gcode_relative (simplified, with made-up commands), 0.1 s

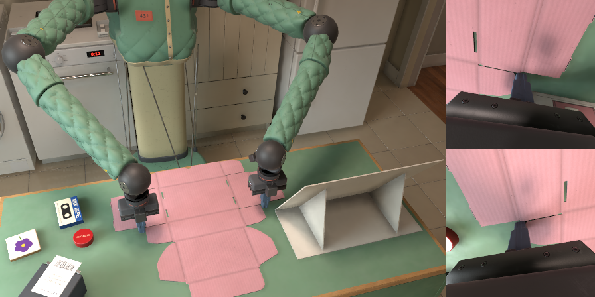R 961 -132 14, 1 0 -100, -8 100 0, 0. L 928 264 14, 1 0 -100, -8 100 0, 0. Base. Camera 1851 -88 1092, -74 17 -66, 20 98 3

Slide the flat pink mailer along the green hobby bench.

T1 G91 G1 X-7.3 Y2.5 Z0.1 A-0.1 B0.2 C-0.4 S0.2
T2 G91 G1 X-4.0 Y2.3 Z-0.1 A0.0 B0.0 C-0.4 S0.2
